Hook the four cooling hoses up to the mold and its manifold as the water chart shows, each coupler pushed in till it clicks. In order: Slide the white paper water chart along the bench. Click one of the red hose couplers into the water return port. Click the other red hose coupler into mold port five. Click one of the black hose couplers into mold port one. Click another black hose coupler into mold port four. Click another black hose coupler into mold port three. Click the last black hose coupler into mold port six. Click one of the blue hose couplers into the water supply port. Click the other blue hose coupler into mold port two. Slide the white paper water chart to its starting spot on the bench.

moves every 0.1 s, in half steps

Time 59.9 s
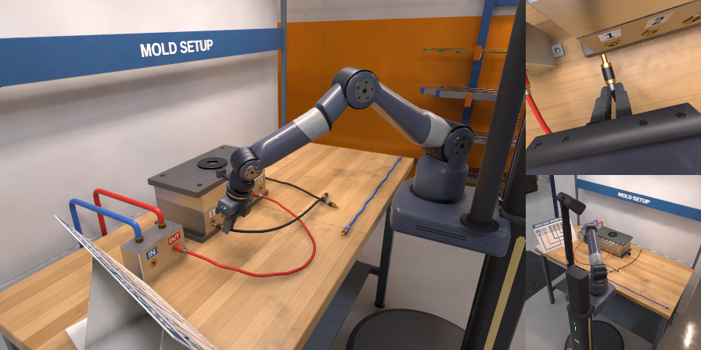C524 R469637468470594518551500586010e558540479

hold
hold
hold
R503496503
hold
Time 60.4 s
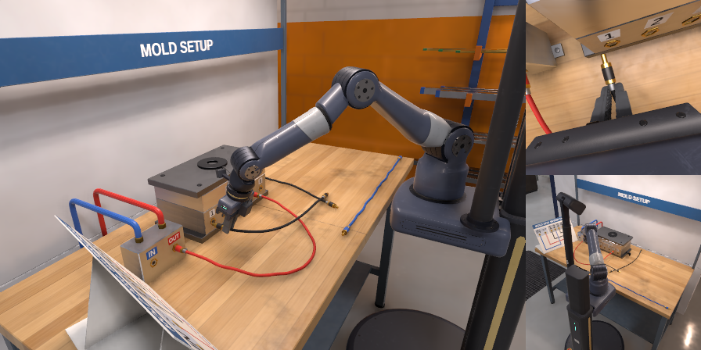C524 R469637468470594518551500586010e558540479

hold
R503498500
R502498501500502500500
R503500508
R505502518500504500500
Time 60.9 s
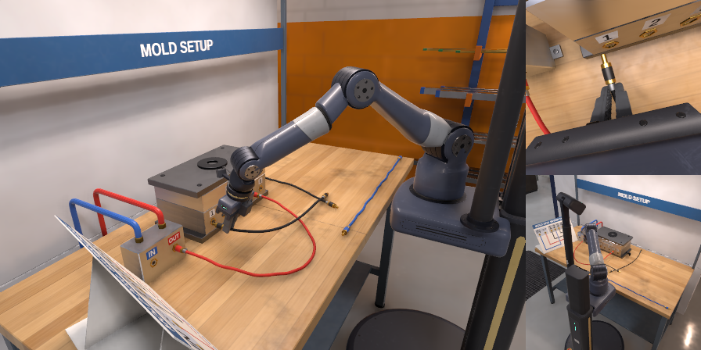C524 R469637469470594518551500586010e558540479

R506502521
R505500515
R502498510
R499498507
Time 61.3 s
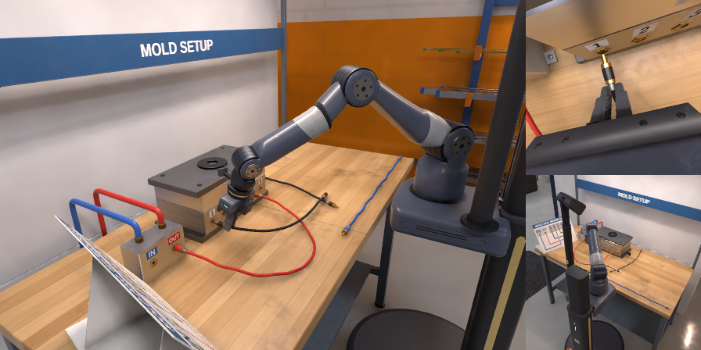C524 R470637472471594518553500585010e558539480

R496498507
R493498508
R492498506
R493498505500500503500
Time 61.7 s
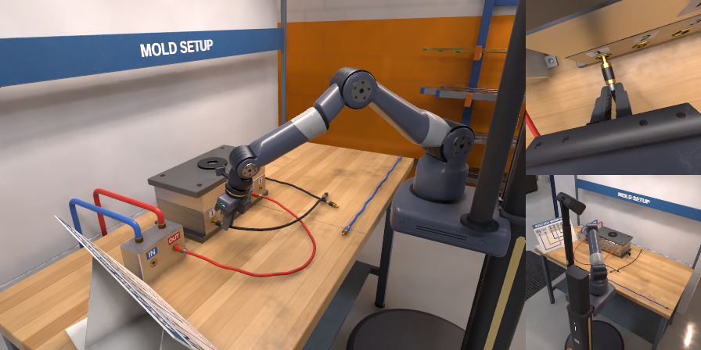C524 R468638473471594518553500585010e557540481

R496498505
hold
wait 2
R492496506
R485496511
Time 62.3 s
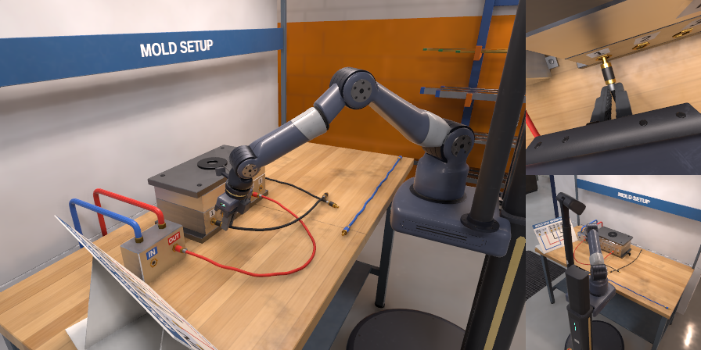C524 R468638474470594518552500585010e557541481

R481494513502500504500
R481494513503500505500
R480492514
R478494516502500507500
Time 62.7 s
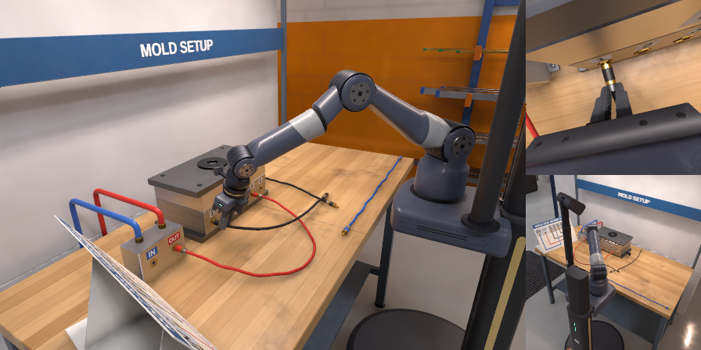C524 R466637475471594519553499585010e556542482

hold
hold
R492496506502500504500
R497498503499500502500
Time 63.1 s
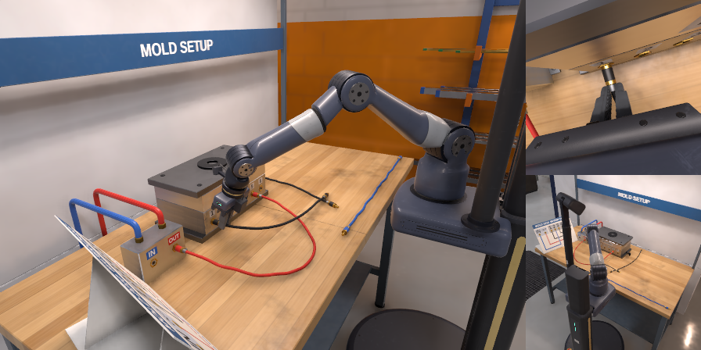C524 R466637475470594519553500585010e556542482

R503498500
R507500498500500500500
hold
hold
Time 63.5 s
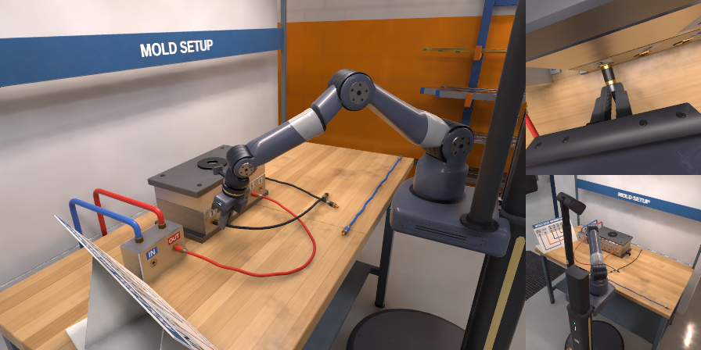C524 R466637475470594519553500585010e556542482

hold
R503500500498500499524
hold
hold
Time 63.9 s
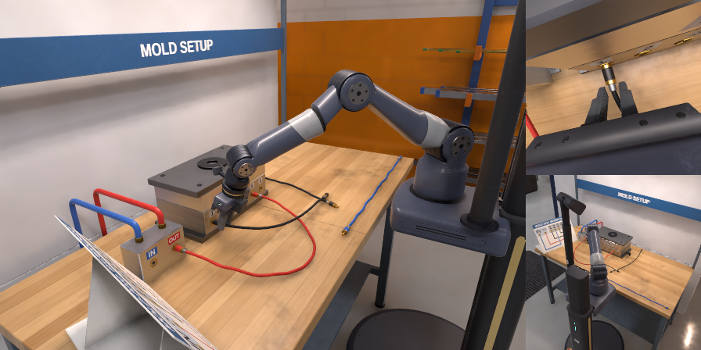C524 R466638475470594518553500585025e556542482

hold
hold
hold
R503494500
R506478500
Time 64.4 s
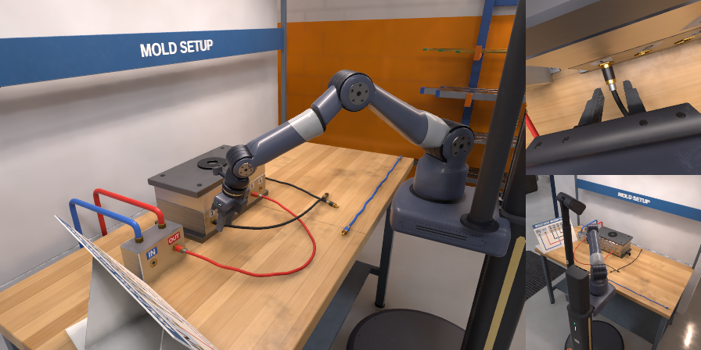C524 R466638475471594518553500585034e556542482

R511458499497504503500
R519444506493512505500
R527438515488520505500
R536450532483526507500
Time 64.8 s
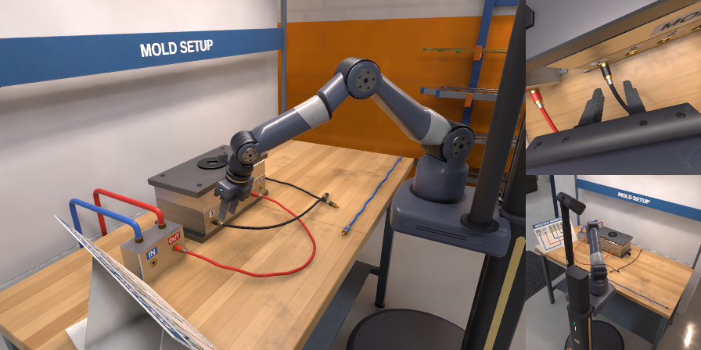C524 R469627476469594516559506580034e561533484

R547468544483528507500
R561484558485530505500
R570496566486532504500
R576502572487534502500
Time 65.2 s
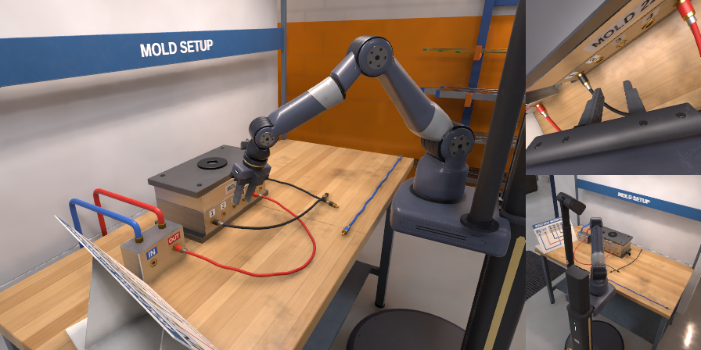C524 R479623486468594512573517566034e570521491

R578506571489534501500
R578508569490534499500
R578510566491536498500
R579508561493536496500
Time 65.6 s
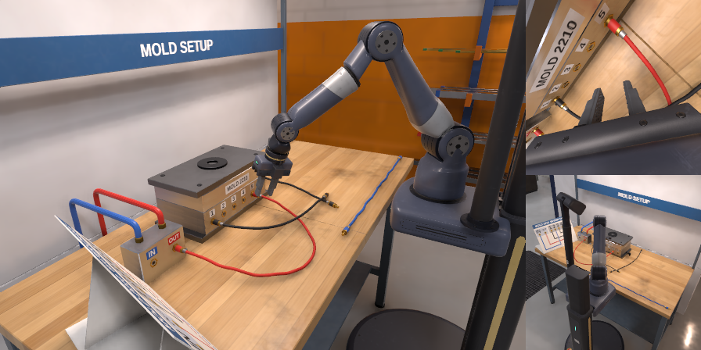C524 R497625503471595512589522540034e578513499

R577508557494534495500
R574506555495536493500
R574508555498536493500
R574508552498534493500
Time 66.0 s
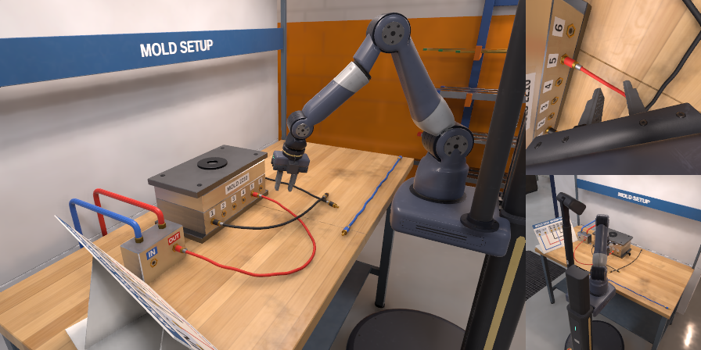C524 R513627515478597515597519514034e584508504

R573508548499534492500
R572508545504536490500
R571508541505534488500
R568508538506532487500
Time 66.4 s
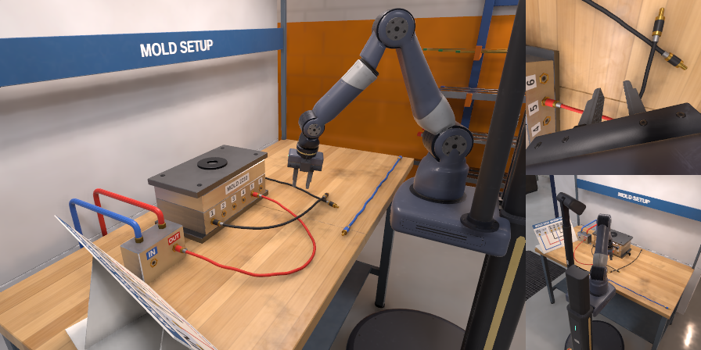C524 R529629524490597520599513489034e588506507

R565508538509532487500
R562510536510532485500
R559512530510530485500
R554514526512528486500
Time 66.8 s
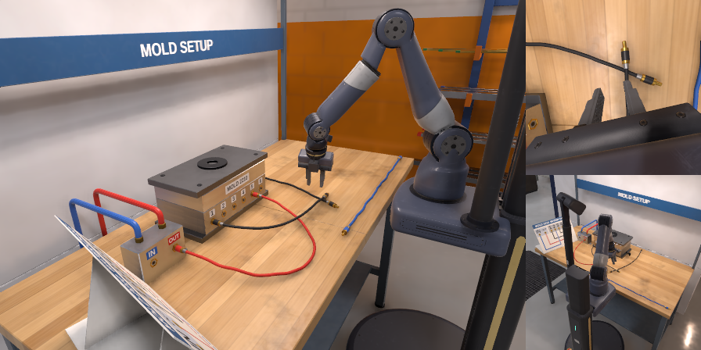C524 R542632532505596527594504466034e587506509

R546516524512524486500
R534522516509516489500
R519522509505508494500
R510514504503504497500
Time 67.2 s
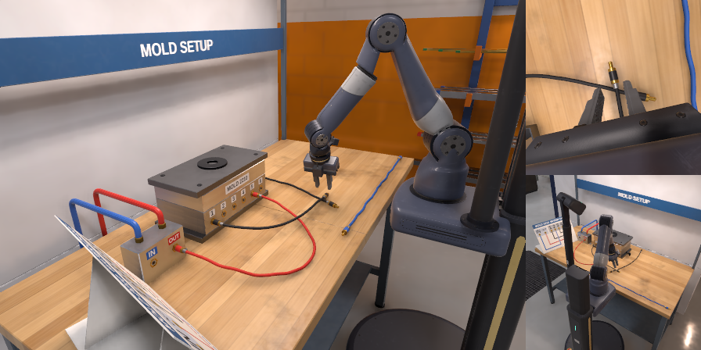C524 R549636536516593532589500454034e583509510

hold
hold
hold
R505506504492500503500
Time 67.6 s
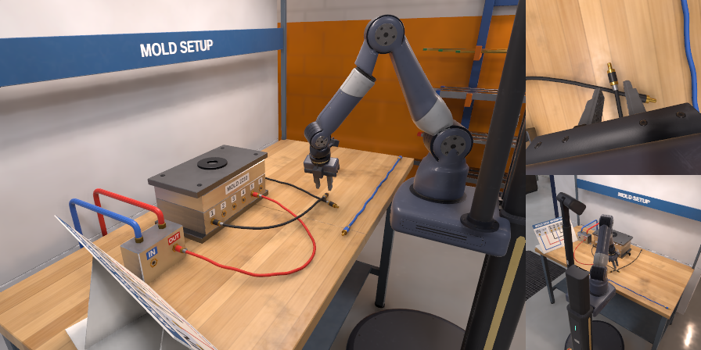C524 R549637536517594531589500454034e582509510

R508514509485502508493
R509522514484502510500
R509530511486502509500
R508536507490500505500
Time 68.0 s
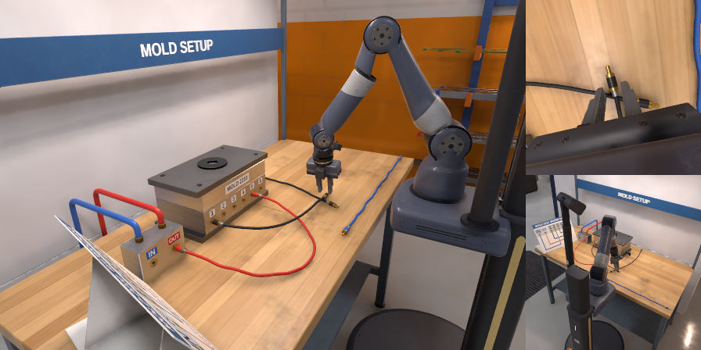C524 R551643538511597521588500453027e583510515

R506538502
R500530500
R500520500
R502512501500500500474
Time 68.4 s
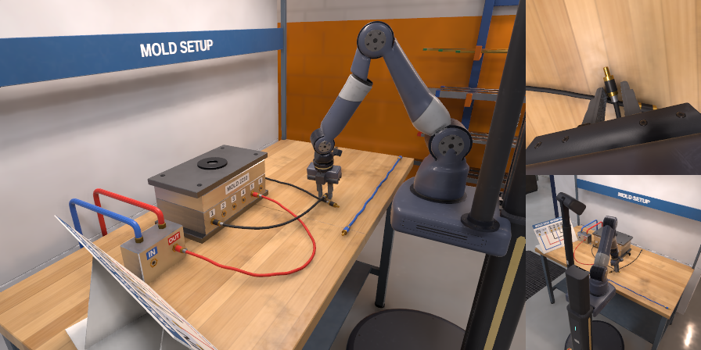C524 R551647538511597520588500453026e579513517

hold
hold
R508512497
hold
